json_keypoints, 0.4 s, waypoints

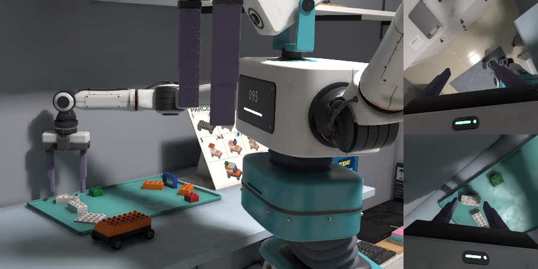R 500 -580 50, 0 0 -100, -97 26 0, 78. L 372 427 428, 0 0 -100, 0 -100 0, 128. Base. Camera 537 1010 507, -26 -95 -18, -96 27 2
{"right": {"points": [500.0, -580.0, 170.2, 547.3, -592.5, 50.1, 452.2, -567.0, 50.3]}, "left": {"points": [371.6, 427.1, 548.2, 372.0, 353.0, 428.3, 371.7, 501.0, 428.1]}, "base": [0.0, 0.0, 0.000]}

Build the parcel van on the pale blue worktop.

{"right": {"points": [500.7, -580.2, 143.2, 547.8, -592.7, 23.0, 452.7, -567.3, 23.4]}, "left": {"points": [371.9, 427.0, 548.1, 372.2, 352.9, 428.2, 372.0, 500.9, 428.1]}}
